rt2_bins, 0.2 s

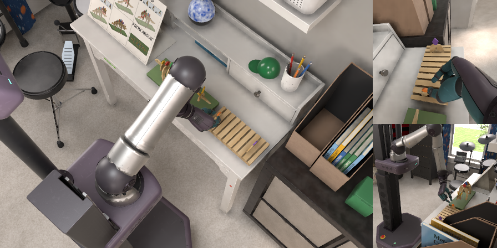R 530 -18 100, 70 -4 -71, -21 -97 -15, 4, tips 15 33 125, 15 61 125, 6 43 74, -10 40 66, -21 39 60. Base. Camera -90 -402 1509, 33 29 -90, 64 -77 -1

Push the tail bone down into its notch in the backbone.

0 130 128 125 128 128 128 244 128 128 128 128 128 128 128 128 128 128 128 128 128 128 128 128 128 128
